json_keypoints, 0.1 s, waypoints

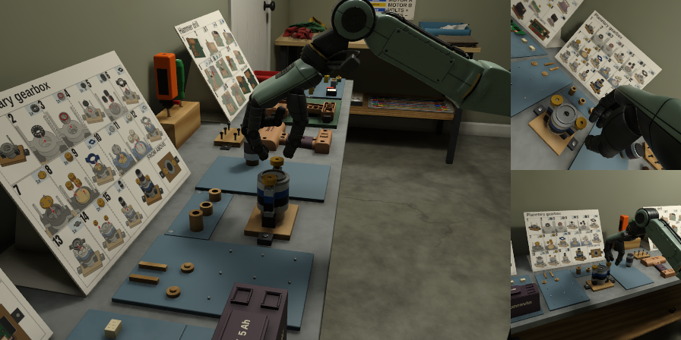R 549 -125 110, 0 0 -100, 97 -25 0, 26, tips 20 34 149, 31 79 150, 8 78 150, -13 49 79. Camera 753 659 437, -19 -89 -42, -98 21 0
{"arm": {"points": [549.5, -125.0, 229.5, 527.0, -119.6, 109.6, 571.4, -130.9, 109.5], "thumb": [19.6, 33.8, 148.6], "index": [31.0, 78.8, 149.9], "middle": [8.3, 78.4, 149.9], "ring": [-13.4, 48.6, 79.2]}}

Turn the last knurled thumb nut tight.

{"arm": {"points": [571.9, -98.7, 229.3, 549.6, -93.4, 109.3, 593.7, -104.6, 109.3], "thumb": [20.0, 34.0, 148.8], "index": [30.9, 78.6, 149.8], "middle": [8.5, 77.9, 149.2], "ring": [-13.4, 48.2, 79.1]}}
